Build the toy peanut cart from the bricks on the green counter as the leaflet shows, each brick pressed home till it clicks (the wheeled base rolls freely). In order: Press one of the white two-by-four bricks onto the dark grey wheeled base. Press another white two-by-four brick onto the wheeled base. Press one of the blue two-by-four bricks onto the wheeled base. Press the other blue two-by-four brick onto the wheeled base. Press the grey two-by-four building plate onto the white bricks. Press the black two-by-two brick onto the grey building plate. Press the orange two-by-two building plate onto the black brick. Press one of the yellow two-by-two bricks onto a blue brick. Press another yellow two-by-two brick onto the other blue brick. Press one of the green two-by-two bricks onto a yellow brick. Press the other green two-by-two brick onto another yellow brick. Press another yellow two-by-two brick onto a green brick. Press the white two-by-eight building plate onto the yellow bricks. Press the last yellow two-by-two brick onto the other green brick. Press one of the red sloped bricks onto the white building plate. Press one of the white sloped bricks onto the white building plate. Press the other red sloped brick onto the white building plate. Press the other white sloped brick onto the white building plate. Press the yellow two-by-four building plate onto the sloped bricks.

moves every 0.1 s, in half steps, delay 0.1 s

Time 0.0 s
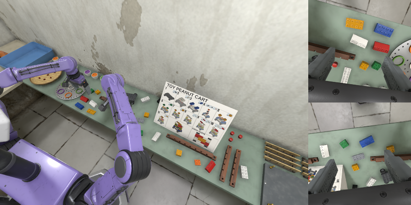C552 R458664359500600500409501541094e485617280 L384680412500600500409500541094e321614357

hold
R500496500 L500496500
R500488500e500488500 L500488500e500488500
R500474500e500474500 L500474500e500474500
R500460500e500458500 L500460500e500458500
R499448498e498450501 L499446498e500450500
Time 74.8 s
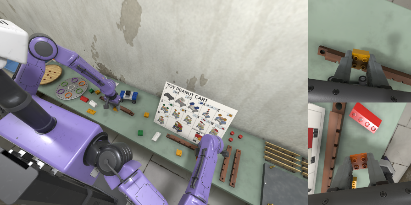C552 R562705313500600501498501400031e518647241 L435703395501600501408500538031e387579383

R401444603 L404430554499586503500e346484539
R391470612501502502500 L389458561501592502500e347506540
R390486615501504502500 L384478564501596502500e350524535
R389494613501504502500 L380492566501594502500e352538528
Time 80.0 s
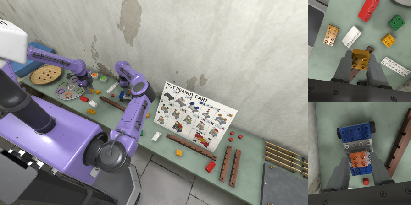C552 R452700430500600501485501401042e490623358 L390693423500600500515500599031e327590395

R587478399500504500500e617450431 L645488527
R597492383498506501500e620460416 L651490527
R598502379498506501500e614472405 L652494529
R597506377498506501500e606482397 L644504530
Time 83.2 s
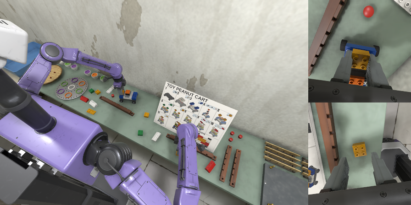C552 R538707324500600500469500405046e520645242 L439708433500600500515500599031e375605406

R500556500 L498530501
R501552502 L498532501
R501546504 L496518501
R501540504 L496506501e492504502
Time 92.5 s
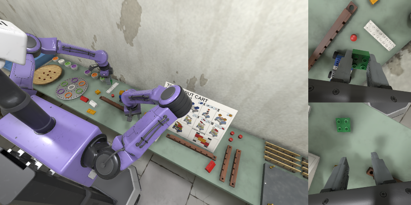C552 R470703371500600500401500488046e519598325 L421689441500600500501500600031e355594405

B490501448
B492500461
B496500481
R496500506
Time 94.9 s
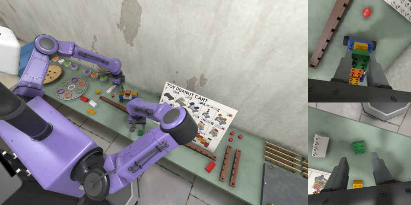C552 R478702357500600500400500503046e520597304 L439698433500600501515499599031e373597408

R502520499 L496532501497500499500
R502542499 L499522503
R502556499 L500518500
R499560498e500534527 L502522499
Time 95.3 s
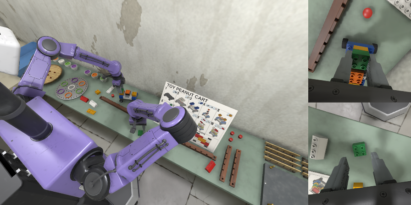C552 R478707357500600500400500503046e520599305 L439703433501600499515500599031e373600409

R500558500e502536525 L500530500
R501554502e500534521 L498536501
R501548504e499528517 L496526501
R502540506 L494512500
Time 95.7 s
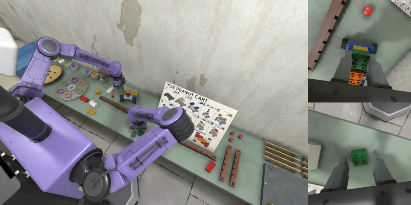C552 R478717356500600500400500503046e520605310 L440703433502600500515499599031e374601410

R502524506 L494508500
R501512504
hold
hold
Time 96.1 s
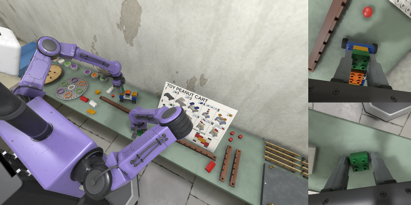C552 R478721357500600500400500503046e519608312 L439703433501600500515500599031e373600409

L498508501500500500500
hold
hold
hold
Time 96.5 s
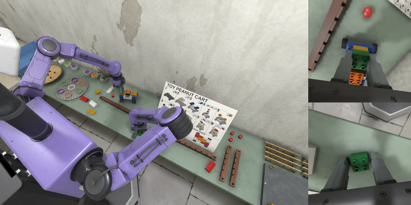C552 R478721357500600500400500503046e519608312 L439703433501600500515500599031e373600409

hold
L500498500
L500488500
L500486500
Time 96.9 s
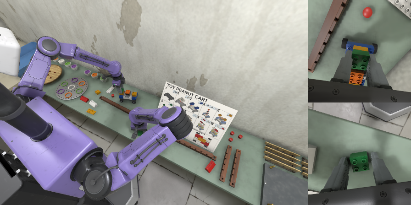C552 R478721357500600500400500503046e519608312 L439703433501600500515500599031e373600409

hold
hold
hold
R500500500
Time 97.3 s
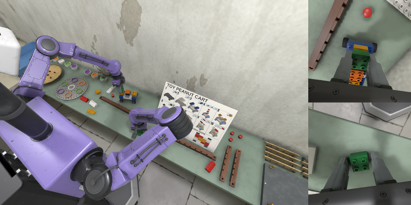C552 R478721357500600500400500503046e519608312 L439701433501600500515500599031e373599409

hold
L500504500
L502508499503500501500
L502512499
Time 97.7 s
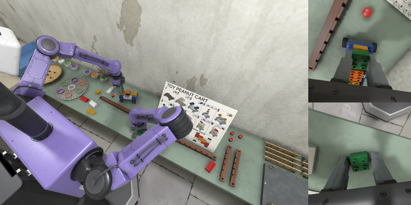C552 R478721357500600500400500503046e519608312 L439701433501600500515500599031e373599409

L502512499e502510506
L500516500e500514506
L498522501
L498530501
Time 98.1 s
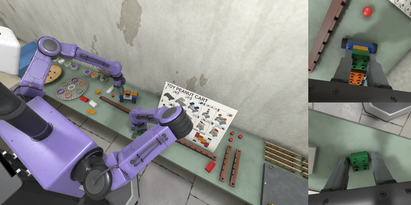C552 R478721357500600500400500503046e519608312 L439703433501600501515499599031e374600410

L498532501
L498518501
L496506501
L496502501
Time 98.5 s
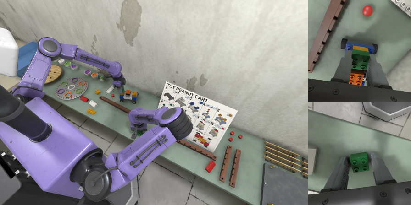C552 R478721356500600500400500503046e519608312 L440704433501600501515499599031e374601410

hold
hold
hold
hold
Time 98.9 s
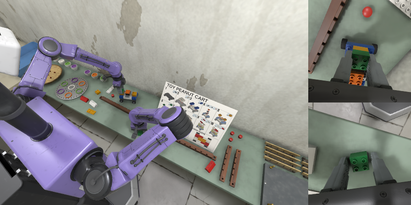C552 R478721357500600500400500503046e519608312 L439704433500600501515499599031e374601409

hold
hold
R500500500500502500460 L498502501498500501511
R500500500500502500460
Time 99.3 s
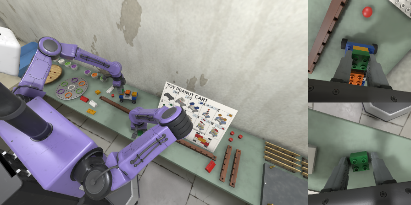C552 R478721357500600500400500503046e519608312 L439704433500600501515499599031e374601409

R500500500500500500465
hold
R500496500 L502496499
R500478500 L502482499
R500452500 L498466501500504500500
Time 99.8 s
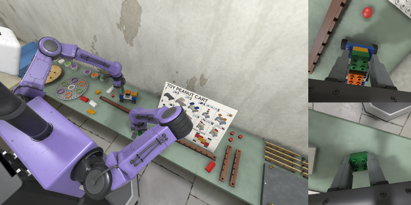C552 R478721357500600500400500503031e519608312 L439704433500600500515500599042e374601410

R500408500e504448459 L479450498500522500500
R499378498e505436442 L453446498500544500500
R497382499e503442444 L424458499500568500500
R497410499e499458458 L408482500500586500504
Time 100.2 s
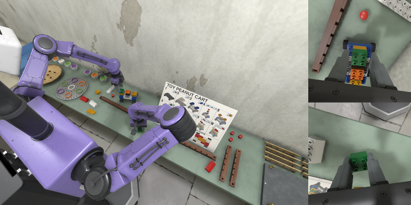C552 R479707357500600501400500503031e520600306 L436697433500600500526500596042e368597409

R498450501 L406512501498590501500
L418536501498584501500
R500496500 L446546501501564502500e448540508
R502500499 L472544498501542502500
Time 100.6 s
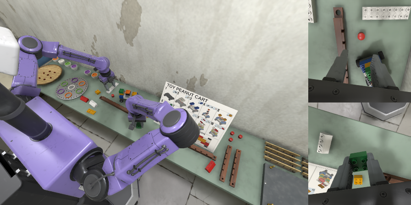C552 R478696357500600500400500503031e520594300 L420696433501600500571500571046e350600410

L491530499501522502500
L498514501500508500500
hold
hold
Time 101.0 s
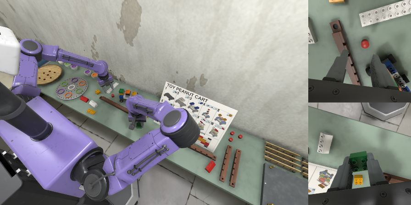C552 R478696357500600500400500503031e520594300 L417702433500600500583500556046e348605411

hold
B500500501
B504500511
B511500528
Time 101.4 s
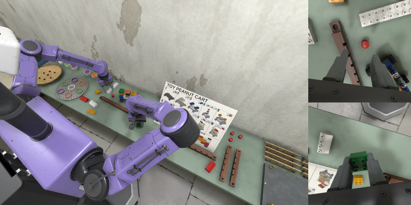C552 R478696357500600500400500503031e520594300 L416703434500600500583500556046e347605411

R499500503 L498502501 B518501546
R498502507 L497504505 B523501558
L496504506 B525501562
B523501558
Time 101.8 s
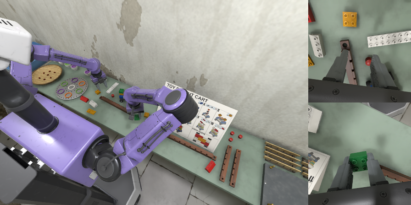C552 R473696374500600500401500489031e522594320 L401703441500600500574500567046e337605410

B518501547
B511500529
L503496495
R503498495 L505496496
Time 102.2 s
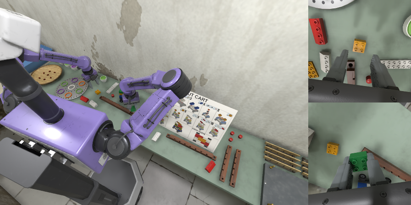C552 R466696388500600500403500477031e521594343 L386703446500600500566500575046e326605406

hold
hold
hold
hold
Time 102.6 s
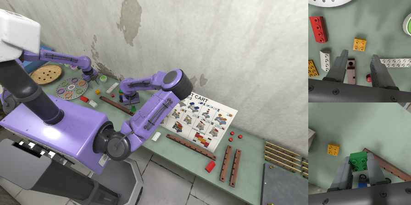C552 R467695387500600500403500478031e521594343 L387702445500600500566500575046e326605406

hold
hold
R499496515500492500500
R496492535500480500500
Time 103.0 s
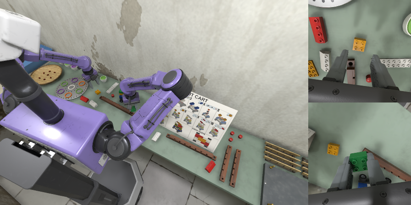C552 R467695387500600500403500477031e521594343 L387702445500600500566500575046e326605406

R493486565500458500500
R493482588500436500500e489534537
R491480604502416499500e487546544
R490480608502404499500e482552548
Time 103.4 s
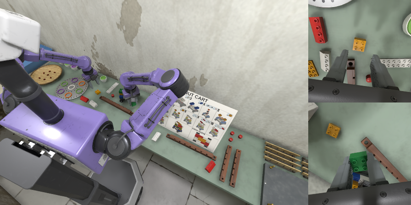C552 R466693399500600499413500451031e519597347 L387702446500600500566500575046e326605406

R491484610503398501500e477554547
R491488610503398501500e468554550
R491502604503410501500e461556550
R492514593504426499500e460556546
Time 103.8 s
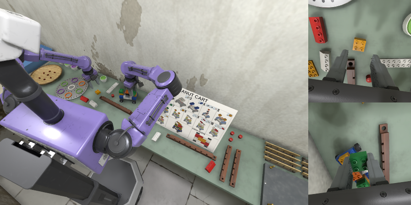C552 R464690418499600499457499410031e515607356 L387702446500600500566500575046e326605406

R493528563504452499500
R496534535502474499500
R499528511502490499500
R501514502
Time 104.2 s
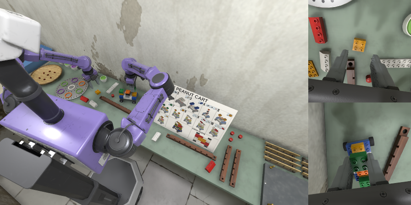C552 R463695429500600500484500401031e509615363 L387703446500600500566500575046e326605406

hold
hold
R501522502
R503542501498500501500 L500504500
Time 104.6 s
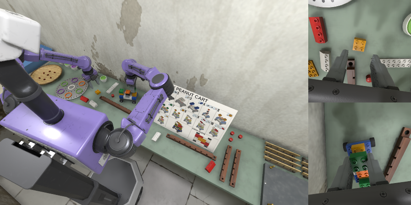C552 R463696429500600500485500401031e509616363 L387702446500600500566500575046e326605406

R503544501 L498522501
R503528501 L496542499
R500520500 L496556499
R500522500 L497558499
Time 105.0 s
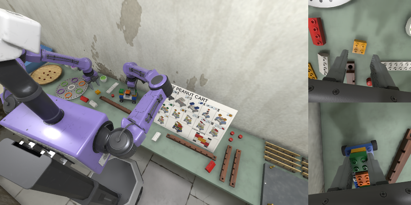C552 R464703429500600499485499401031e508619364 L387707446500600500566500575046e327606407

R500530500 L498558501
R502532499e504522499 L501554502
R502518499 L501548504
R504506499 L501540504
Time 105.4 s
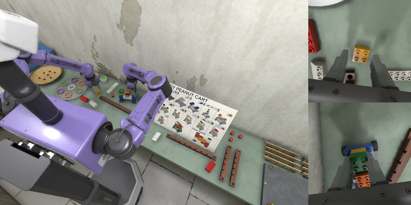C552 R463704429500600500485500401031e508620364 L386717445500600500566500575046e330610410

R502502499 L501526504
L501512502
hold
hold
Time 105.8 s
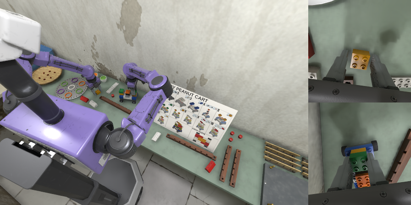C552 R463704429500600500485500401031e508620364 L387721446500600500566500575046e332613411

hold
hold
hold
hold
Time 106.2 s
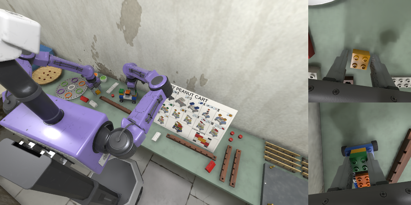C552 R463704429500600500485500401031e508620364 L387721446500600500566500575046e332613411

hold
R500502500501500502511 L500500500500500500460
L500500500500500500460
L500500500500500500462
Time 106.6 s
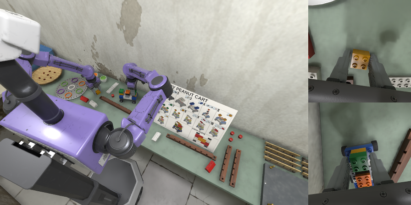C552 R463704429500600500485500401042e508620364 L387721446500600500566500575031e332613411

hold
R499494498 L500496500
R501480497 L500478500e490494495
R504462492 L502454499e484482488
R516446470 L510422497500496500500e482466483
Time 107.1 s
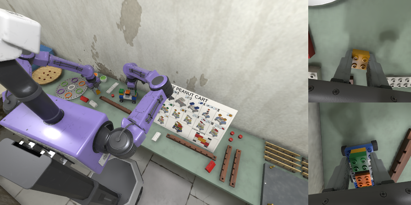C552 R463703429499600500485500401042e509620364 L387720446500600500566500575031e331612411

R531440440 L525402492500492500500e492452482
R551454404499504498500 L562398484500480500500e527444491
R567474380497506499504 L603410475500468500500e564444503
R583492371498506501500 L633430468498458501500e600448510
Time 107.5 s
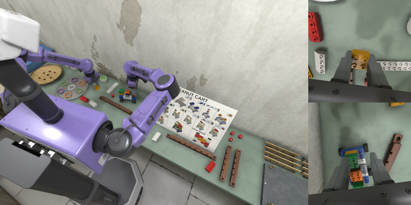C552 R468693421500600501484501401042e517613357 L391705445501600500562499578031e330605408

R596500375498506501500 L647444466498452501500e616456509
R608502384498506501500 L651456467500450500500e628464505
R615502394497506499500 L652464464500452500500e630474499
R619502407497506499500 L645482466499458498500e627490495
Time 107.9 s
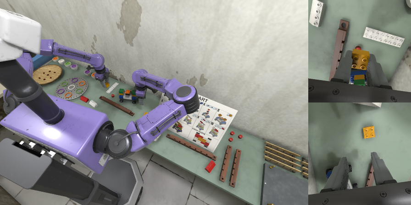C552 R484693399499600501480501402046e533610336 L415694439500600500538500592031e349596409

R615504421 L627500470499466498500e611506494
R593504443 L584524481499478498500
R566502464499502498500 L541536491
R534502481 L511530501501496497500
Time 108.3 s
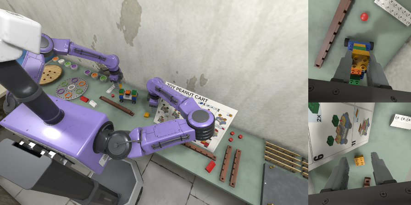C552 R504693384499600500478500403046e543616313 L438693433499600500517500599031e370596408

hold
hold
hold
hold
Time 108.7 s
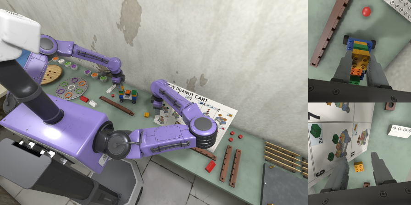C552 R508693382500600500477500403046e543617308 L439696433501600500515500599031e372598409

L500500500
hold
L497502499
L497506499
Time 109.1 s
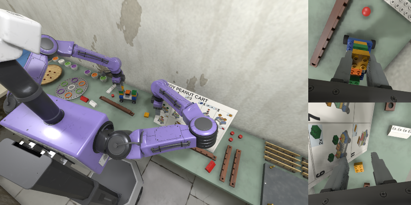C552 R508693382500600500477500403046e543617308 L440696433500600500515500599031e372598409

L497508499
L498510501
L498514501
L498520501
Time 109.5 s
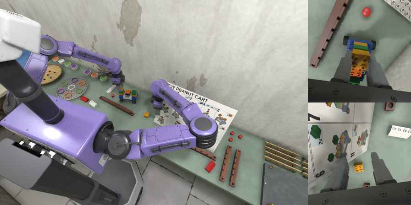C552 R508693382500600500477500403046e543617308 L439698433500600500515500599031e372598409

L500526500
R501500502 L500534500
L498524501
L496510499
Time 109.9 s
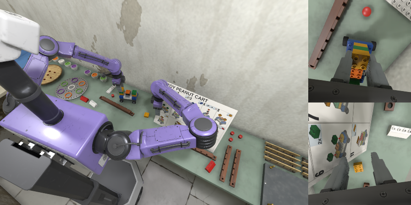C552 R508693381500600500477501403046e543617308 L440699433501600501515499599031e373599409

L496504499498500501500
hold
L500502500
hold
